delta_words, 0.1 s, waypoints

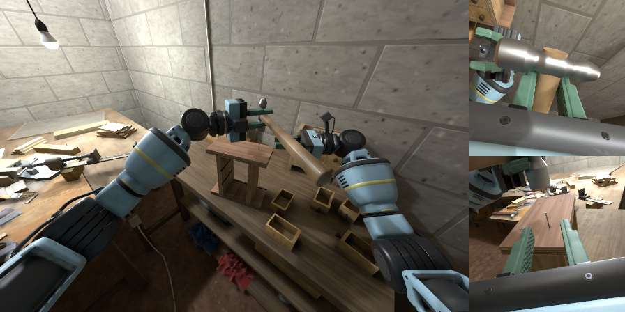R 147 258 454, -99 6 15, 15 0 99, 34. L 97 167 444, 96 -1 28, -1 -100 2, 25. Base. Head -4 35. Camera 1334, 0 57 82, 100 0 0

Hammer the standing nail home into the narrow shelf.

R right 11 up 4 near 2 tipleft 1 L up 1 tipaway 0 close 25 B500500500 E501500
